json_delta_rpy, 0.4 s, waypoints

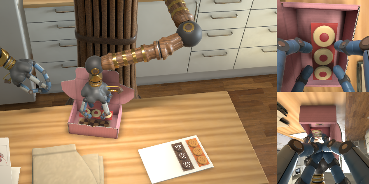R 558 -203 1057, 3 77 -64, -69 49 54, 4, tips 0 -14 178, 12 -2 179, 2 10 178, -11 -1 178. L 595 30 961, 1 0 -100, 72 70 1, 69, tips 0 46 177, 41 -2 176, 3 -42 176, -43 4 176. Base. Camera 1837 226 2365, -70 0 -71, -5 100 5

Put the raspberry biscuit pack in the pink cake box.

{"right": {"position": {"x": 0.1, "y": 1.2, "z": 0.0}, "grip": 0.00, "thumb": {"thumb_x": 0.0, "thumb_y": 2.4, "thumb_z": -0.9}, "index": {"index_x": -3.8, "index_y": 0.2, "index_z": -2.3}, "middle": {"middle_x": 0.3, "middle_y": -3.8, "middle_z": -2.0}, "ring": {"ring_x": 3.9, "ring_y": -0.1, "ring_z": -2.1}}, "left": {"position": {"x": -6.3, "y": -8.8, "z": -14.3}, "rotation": {"roll": 0.0, "pitch": 0.1, "yaw": -1.8}, "grip": 0.27, "thumb": {"thumb_x": 0.0, "thumb_y": -2.8, "thumb_z": -1.2}, "index": {"index_x": -5.5, "index_y": 2.3, "index_z": -2.4}, "middle": {"middle_x": -2.9, "middle_y": 6.9, "middle_z": -2.1}, "ring": {"ring_x": 8.2, "ring_y": -3.9, "ring_z": -3.1}}, "base": {"forward": 0.0, "left": -0.1, "turn_left": 0.0}}
